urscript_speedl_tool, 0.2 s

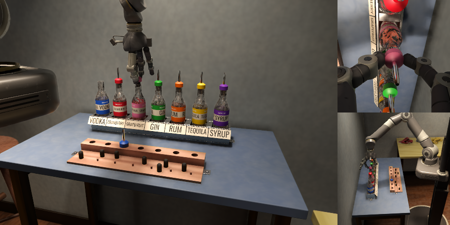R -125 164 961, 2 100 8, 23 -8 97, 25, tips 0 -25 175, 30 99 175, 0 23 178, -30 99 174. Camera 406, 0 31 95, 100 -1 0

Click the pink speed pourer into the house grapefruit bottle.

speedl(in_tool([0.002, -0.007, 0.083, 0.00, 0.00, 0.00]), a=5)
rq_move(238)
set_thumb([0.000, -0.004, 0.005])
set_index([0.000, -0.013, 0.005])
set_middle([0.000, 0.005, 0.002])
set_ring([0.000, -0.012, 0.005])
